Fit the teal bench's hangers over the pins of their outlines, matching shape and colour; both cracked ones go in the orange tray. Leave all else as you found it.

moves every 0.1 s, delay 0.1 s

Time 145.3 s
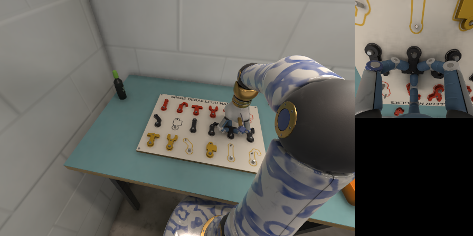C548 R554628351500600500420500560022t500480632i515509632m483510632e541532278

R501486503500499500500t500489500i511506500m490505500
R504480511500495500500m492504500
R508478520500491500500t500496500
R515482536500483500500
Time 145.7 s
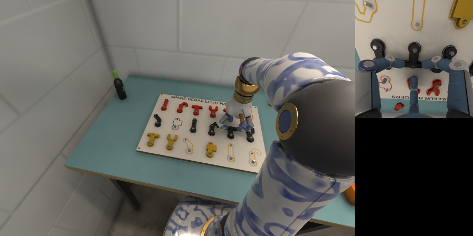C548 R555622353500600500419500558042t500470633i524514632m475515632e541532278

R521488550500476500500
R524495559500472500500
R525499562500471500500
R526502563501471500500
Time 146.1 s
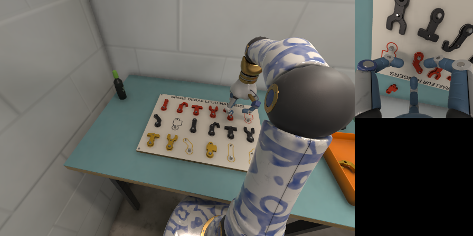C548 R563616371500600499405500531046t500469633i526515632m473516633e545537294

R525504562501471500500
R523507557501473500500
R521512551502476500500
R515516536502483500500
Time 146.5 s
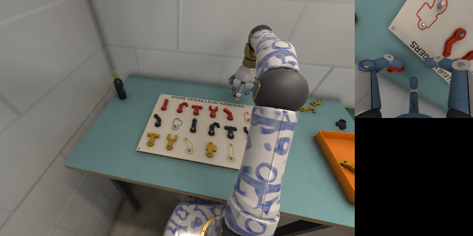C548 R573617396500600498400500490046t500469633i526515632m473516633e554554318

R508516519501490500500
R503511508
R501506503501499499500
hold
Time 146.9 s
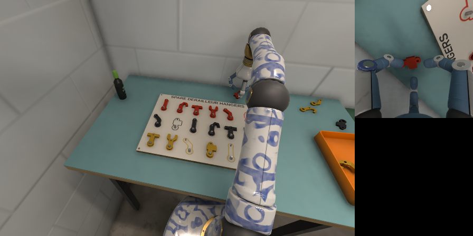C548 R577623406500600499404499474046t500469633i526515632m473516633e557567328

hold
hold
R500505500
R500510500
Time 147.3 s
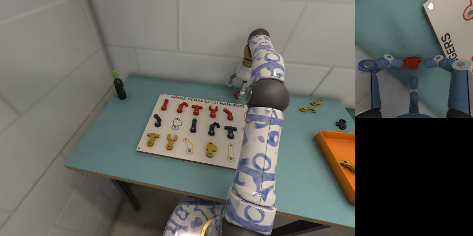C548 R577624406500600499404500474046t500469633i526515632m473516633e557566328

R500514500
R500514500
R500512500
R500508500
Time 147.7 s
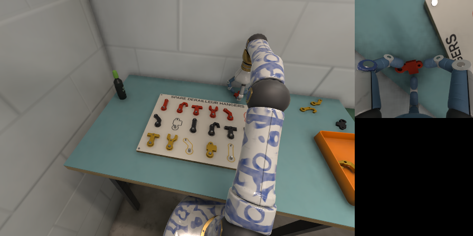C548 R577629406500600499404500474046t500469633i526515632m473516633e557566328

hold
R500501500
R500501500
hold
Rt500502500i498499500m502499500
Rt500504500i496498500m504498500
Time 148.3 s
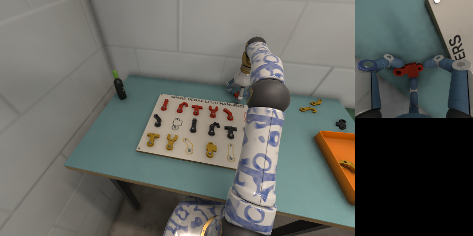C548 R577631406500600500404500474046t500469632i526515632m473515632e557566328

hold
R500501500t500504501i496498501m504498501
Rt500505501i496498501m504498501
Rt500499500i500500501m500500501
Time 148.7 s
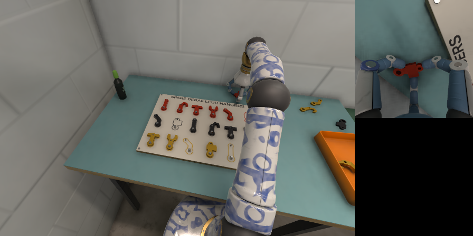C548 R577631406501600500404500474038t500473633i523513632m477514632e557566328

Rt500502498i497498498m503498498
Rt500504497i494496496m507496496
R500500500t500507497i491495495m509495495
R500493500
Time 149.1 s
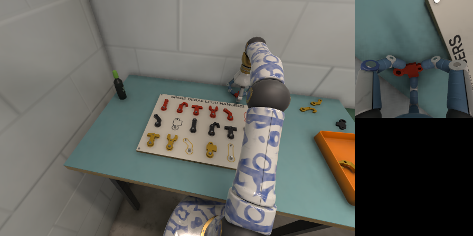C548 R577631406500600500404500474036t500473632i522512632m478513632e557566328

R500484499500502500500
R500476495500511500500i493496496
R501473490500522500500
R501477484500534500500
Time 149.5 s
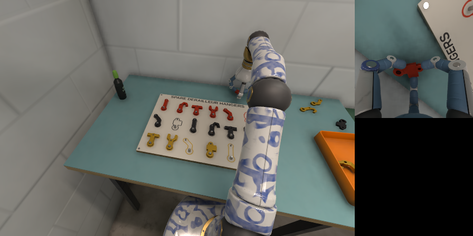C548 R577624405500600500401500484035t500474632i521512631m478513632e557565327

R500482480500543500500
R500488478500549500500
R501492478500551501500
R501495478499551501500
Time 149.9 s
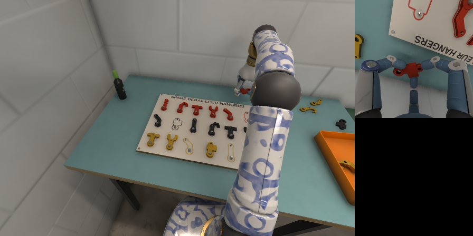C548 R577617397501600500411500545035t500474632i521512631m478513632e554556320

R501497477499550500500
R501499478499550500500
R501499477500551500500
R501500478500550500500
